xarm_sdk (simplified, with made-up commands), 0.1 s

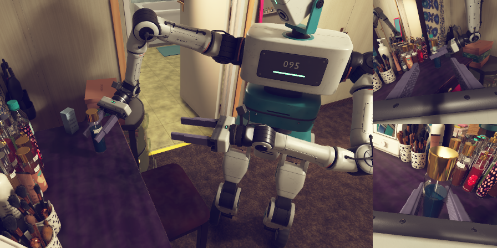R 412 -633 122, 91 -16 -39, -17 -99 0, 48. L 381 -292 232, 2 -99 -12, -100 -2 0, 77. Camera 1011 -43 739, -76 -27 -59, -35 94 2
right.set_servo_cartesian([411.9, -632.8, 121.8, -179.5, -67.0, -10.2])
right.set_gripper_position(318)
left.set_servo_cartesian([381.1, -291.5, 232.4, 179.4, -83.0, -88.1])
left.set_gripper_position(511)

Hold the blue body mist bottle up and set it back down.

right.set_servo_cartesian([413.6, -679.9, 111.1, -179.5, -67.0, -14.7])
right.set_gripper_position(253)
